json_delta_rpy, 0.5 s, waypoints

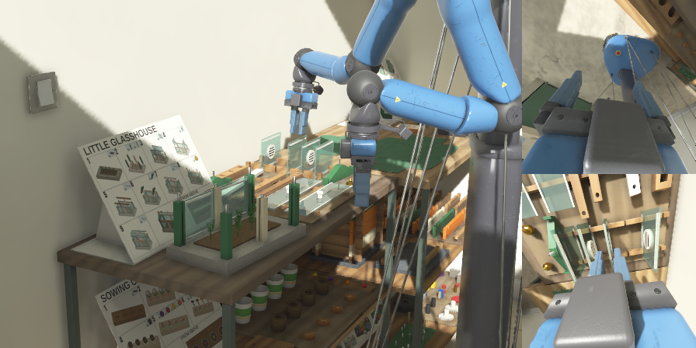R 371 -629 146, 9 15 -98, 91 -42 2, 20. L 211 251 216, 0 0 -100, 0 -100 0, 94. Base. Camera 301 1917 734, 7 -96 -28, -100 -7 1

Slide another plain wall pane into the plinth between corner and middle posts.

{"right": {"position": {"x": -0.1, "y": -1.9, "z": -33.7}, "rotation": {"roll": 0.0, "pitch": 0.0, "yaw": 0.5}}, "left": {"position": {"x": 0.0, "y": -0.1, "z": 0.0}}, "base": {"forward": -0.2, "left": 0.0, "turn_left": 0.0}}
